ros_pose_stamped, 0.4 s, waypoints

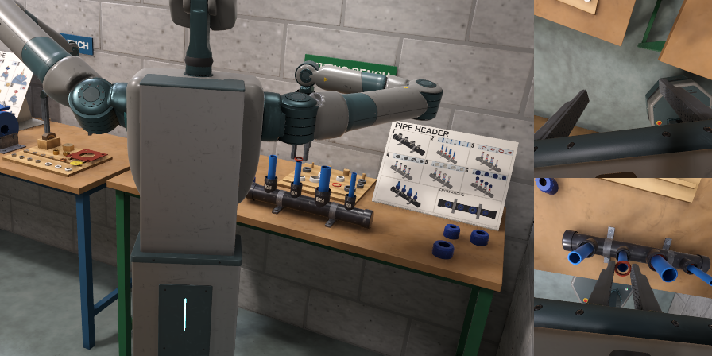R 397 -309 191, 0 0 -100, -43 -90 0, 29. L 569 448 179, 0 0 -100, 0 -100 0, 128. Base. Camera -1213 -61 717, 93 -9 -35, -6 -99 8
right_pose: {position: {x: 0.3967, y: -0.3089, z: 0.1913}, orientation: {x: 0.976, y: -0.218, z: 0.001, w: 0.001}}
right_gripper: {position: 0.0287}
left_pose: {position: {x: 0.5689, y: 0.4477, z: 0.1788}, orientation: {x: 1.000, y: 0.000, z: -0.001, w: 0.000}}
left_gripper: {position: 0.1280}
base: {forward: 0.0000, left: 0.0000, turn_left: 0.000}

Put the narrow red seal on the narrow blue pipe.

right_pose: {position: {x: 0.3963, y: -0.3086, z: 0.1699}, orientation: {x: 0.976, y: -0.218, z: 0.001, w: 0.001}}
right_gripper: {position: 0.0000}
left_pose: {position: {x: 0.5688, y: 0.4478, z: 0.1788}, orientation: {x: 1.000, y: 0.000, z: -0.001, w: 0.000}}
